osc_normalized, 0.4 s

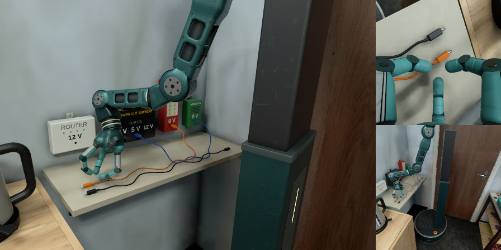R 375 191 28, 7 47 -88, 92 30 24, 26, tips 0 -21 136, 18 11 137, -19 11 136. Base. Camera -286 631 433, 56 -78 -29, -80 -59 5

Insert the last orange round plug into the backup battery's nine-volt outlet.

[-0.007, 0.066, -0.132, -0.001, -0.012, 0.024, 0.65, 0.000, 0.000, 0.000, 0.000, 0.000, 0.000, 0.000, 0.000, 0.000, 0.000, 0.000, 0.000]
